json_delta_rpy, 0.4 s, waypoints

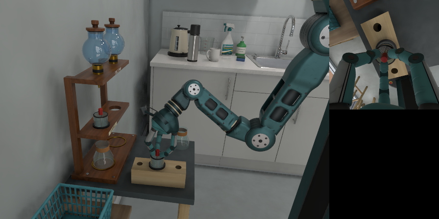R 514 -34 121, 20 0 -98, -80 -57 -16, 19, tips 0 -18 152, 15 9 152, -16 9 152. Camera 493 678 588, 0 -92 -40, -100 -3 5

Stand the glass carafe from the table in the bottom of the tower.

{"arm": {"position": {"x": 0.0, "y": 0.0, "z": 15.1}, "grip": 0.15, "thumb": {"thumb_x": 0.0, "thumb_y": -1.6, "thumb_z": 0.0}, "index": {"index_x": 1.9, "index_y": 0.8, "index_z": 0.3}, "middle": {"middle_x": -1.6, "middle_y": 0.4, "middle_z": -0.1}}}
